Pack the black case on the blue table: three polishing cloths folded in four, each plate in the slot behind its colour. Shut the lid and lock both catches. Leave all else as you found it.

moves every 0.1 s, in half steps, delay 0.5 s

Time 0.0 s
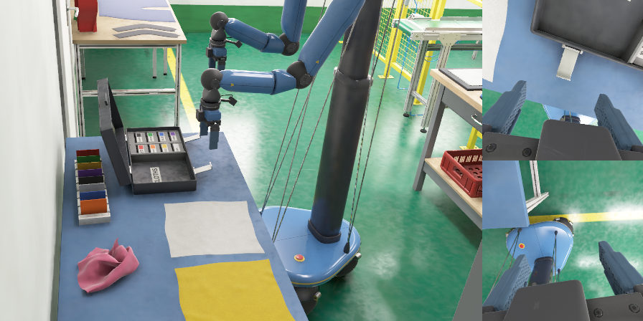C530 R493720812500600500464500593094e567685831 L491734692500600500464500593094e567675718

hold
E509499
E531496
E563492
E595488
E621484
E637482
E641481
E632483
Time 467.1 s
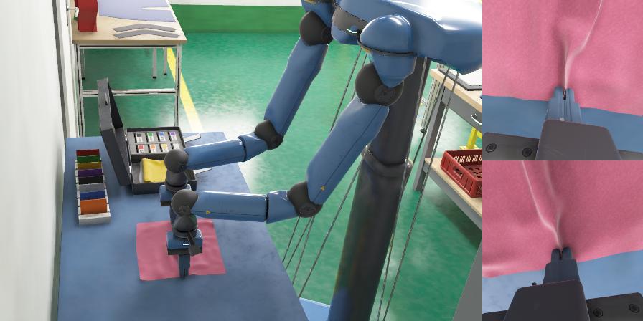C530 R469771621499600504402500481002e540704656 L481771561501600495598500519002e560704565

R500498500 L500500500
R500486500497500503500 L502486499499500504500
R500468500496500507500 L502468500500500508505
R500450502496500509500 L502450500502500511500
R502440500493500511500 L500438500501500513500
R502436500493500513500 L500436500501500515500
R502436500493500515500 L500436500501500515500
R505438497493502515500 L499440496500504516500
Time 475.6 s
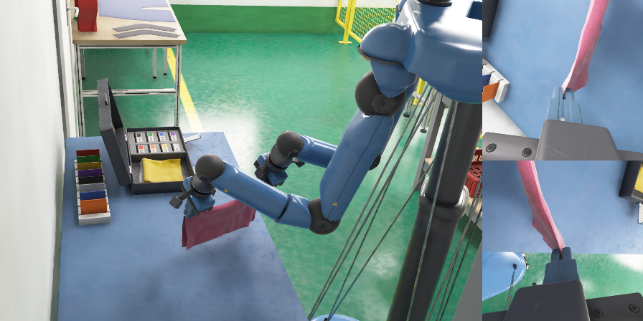C530 R531735619470590532447456573002e615707637 L482735583478590539553544428002e570708553

R527510534495510498500 L515510551497510497500
R524512533497510497500 L512512550494510496500
R519514531496510495500 L508514551494510496500
R514516531495512494500 L504514551495510498500
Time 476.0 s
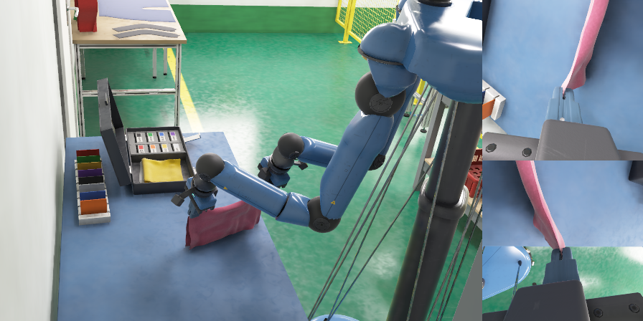C530 R536741626474592530450460577002e620709641 L485741592483592535550539423002e570708555

R512514532496512495500 L504514551493510499500
R512516532496510495500 L504516551493510499500
R511520528494510496500 L500518548493510499500
R508524527494510496500 L499522547496508500500
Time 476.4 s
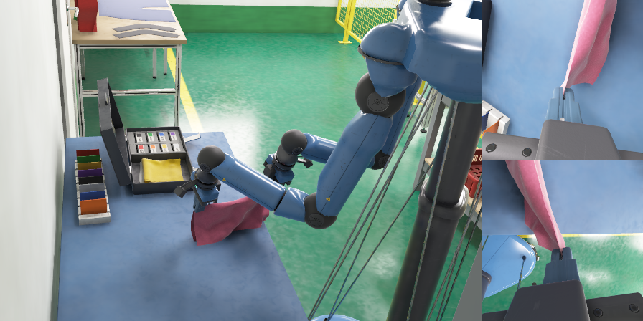C530 R542744633479594528455465582002e625710645 L488744604488594533545535417002e569708558

R504526527497510497500 L499526545496508500500
R504528527497510497500 L496528544496508500500
R504528527495510498500 L496528544495508498500
R504528527495510498500 L497528546494508501500
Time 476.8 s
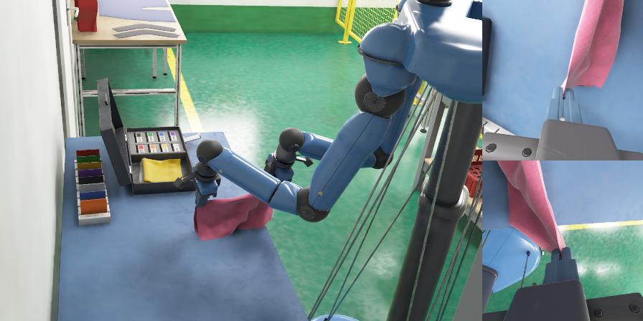C530 R545747640485595526461470587002e628710647 L489747615491596528538529412002e565706563

R502530528497508497500 L496528544494508501500
R500530529497508497500 L496530544496508500500
R498530529497508497500 L496530544496508500500
R497530528497506497500 L493530543496506502500
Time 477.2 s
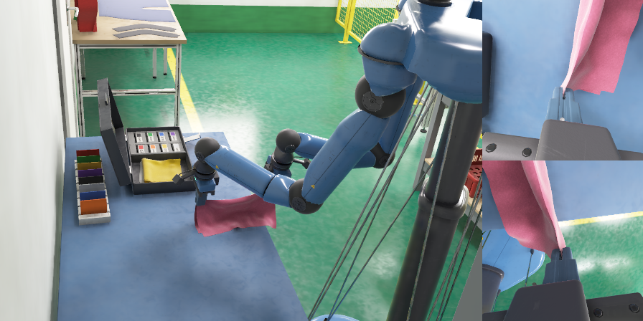C530 R546754646489597523467474591002e629710648 L488754625494597525533526409002e561704569

R498530529497506497500 L491530544496506502500
R498530529495506498500 L492528541496506500500
R497524523497506499500 L495522533
R497516517497504499500 L498516525498504501500
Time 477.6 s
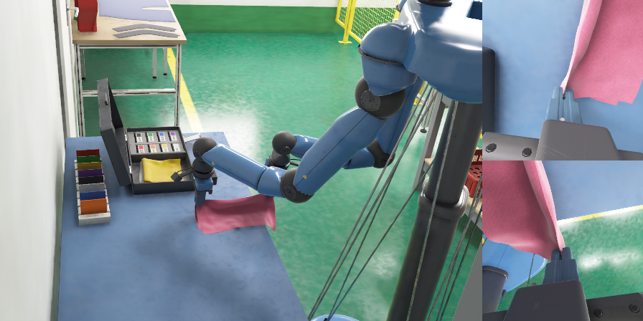C530 R546760653493598521473478594002e630710648 L487760636496598521527521406002e555700576

R500508509 L500508513
hold
hold
hold
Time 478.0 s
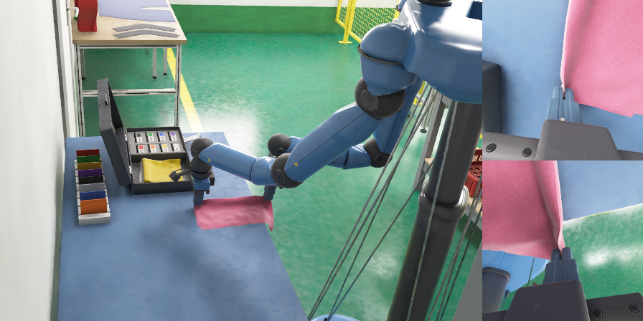C530 R545767659496598517477482596002e628710649 L485767645496598518523518404002e549694584

hold
hold
R500500500500500500520 L500502500500500500520
R500502500
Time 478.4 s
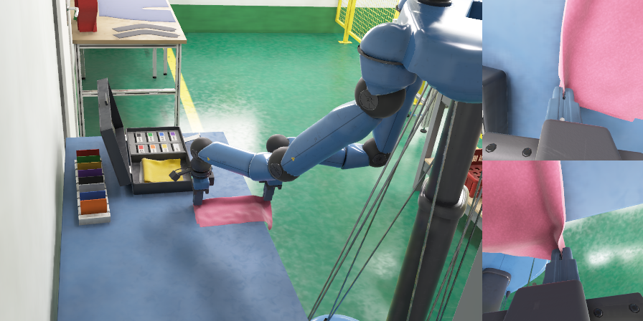C530 R545769661496599517478483596002e627710649 L485769647496598517521518404002e547691588

hold
hold
R498500501 L500502500
R499502503 L499504503
hold
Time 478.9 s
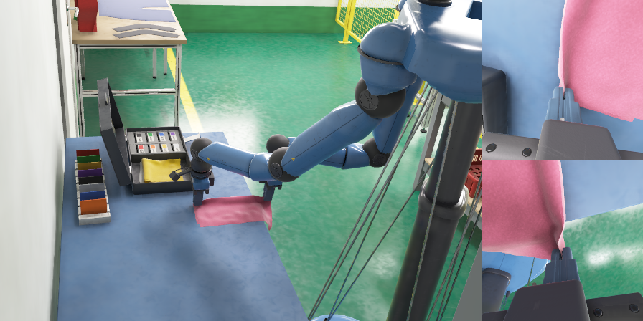C530 R545769661496599517478483596002e627710649 L485769647496598517521518404002e547691587

R501502502
R500502509 L500500509
R497502517 L497502517
R495500522503500501500 L495500522
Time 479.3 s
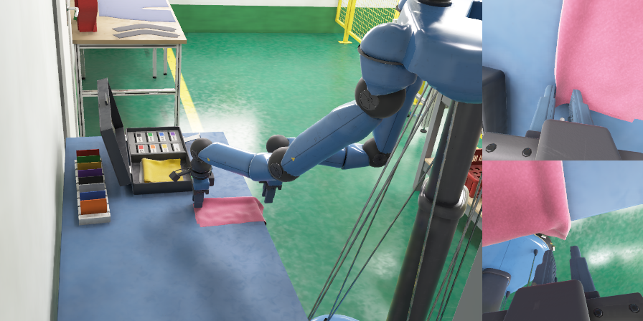C530 R545769661496599517478483596022e627710649 L485769647496598517521518404022e547691588

R495496522504500500500 L495496522503500501500
R496482515504500500500 L497482517505500502500
R499466507505500502500 L499468507505500502500
R501452497507500501500 L501452497507500501500
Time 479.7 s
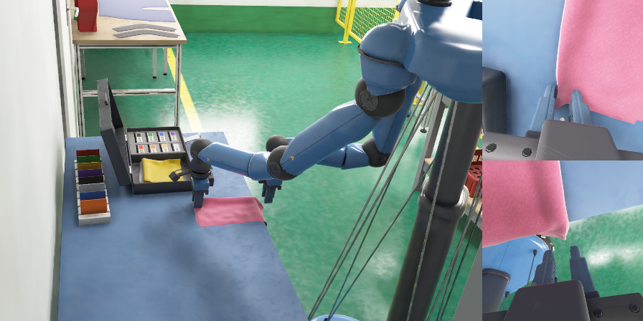C530 R545770662496599517478483596022e627710649 L485770648496598517521518404022e546690589

R503446492508500503500 L503444492510500502500
R502458490508496503500 L510458482509496500500
R502472490510492502500 L515474475509492500500
R501472488513488505500 L520474467512488501500
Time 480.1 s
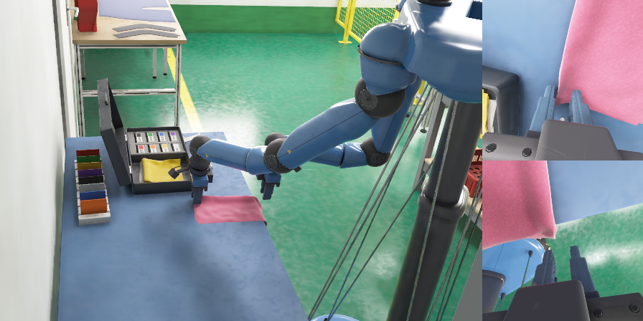C530 R544768666496598519478481596022e626710650 L484768653496598519521519404022e544687591

R501468484514484507500 L525468458516486501500
R502466481515482509500 L527466453519484502500
R503466483515482509500 L529466453517484503500
R500470485515482509500 L528472461517484503500
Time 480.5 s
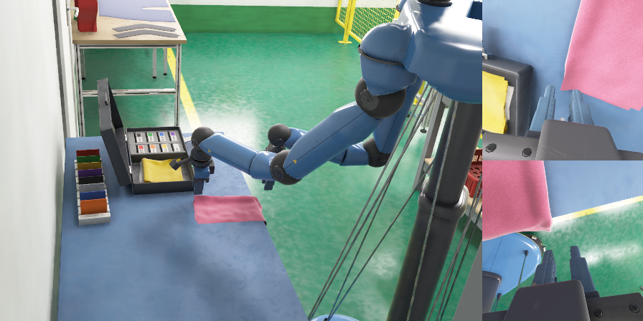C530 R544758665494597524478475594022e627710649 L485758651494597525522525406022e549693585

R498480490515482509500 L526480466517484503500
R494490496515482509500 L524490476516484506500
R489498501515484509500 L523498483517484508500
R487502501516484510500 L523502487517484508500
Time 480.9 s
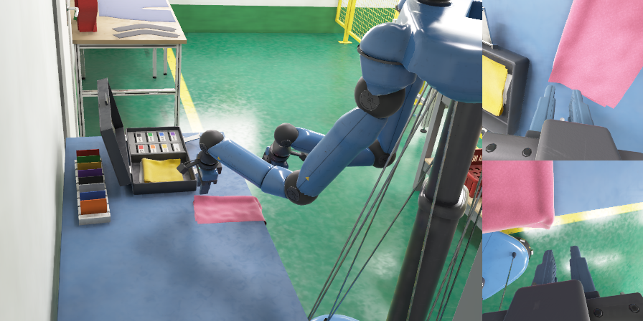C530 R544751662486593533469464588022e631710649 L490751642489593535531536412022e560702574

R489502501514482511500 L523502487515484509500
R491502500514482511500 L523502487515484509500
R491500500514482511500 L524502489516484510500
R490502498514482511500 L524504491516484510500
